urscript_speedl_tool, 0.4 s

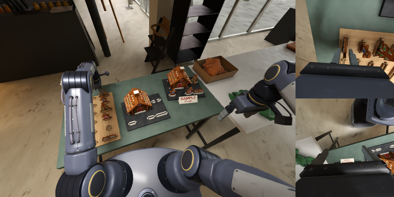R 362 419 214, 0 100 0, -99 0 -12, 110. L -358 659 555, 0 100 -1, 32 -1 -95, 26. Base. Camera 1538, 0 81 59, 100 0 0

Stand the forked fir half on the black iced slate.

speedl(in_tool([0.000, 0.000, 0.000, 0.00, 0.00, 0.00]), a=5) # right
rq_move(0) # right
speedl(in_tool([0.000, 0.000, 0.000, 0.00, 0.00, 0.00]), a=5) # left
rq_move(255) # left
set_base([0.000, 0.000, 0.000])
